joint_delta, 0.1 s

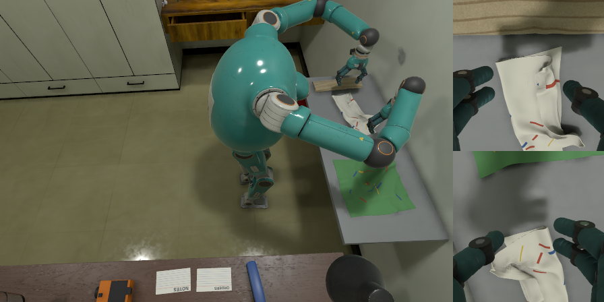R joints 79 47 -58 91 -97 97 58, 494 -145 950, -1 0 -100, -100 0 1, 49, tips 0 -34 146, 12 33 147, -12 33 147. L joints 79 55 -65 103 -93 91 65, 448 157 934, -1 -1 -100, 100 1 -1, 69, tips 0 44 145, 12 -43 147, -12 -43 146. Torso joints 482. Base. Camera -124 -782 1840, -3 53 -85, 100 -2 -5

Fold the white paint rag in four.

R511468490465486492497490t500505500i500495500m500495500 L497493496490494495496490t500495500i500505500m500505500
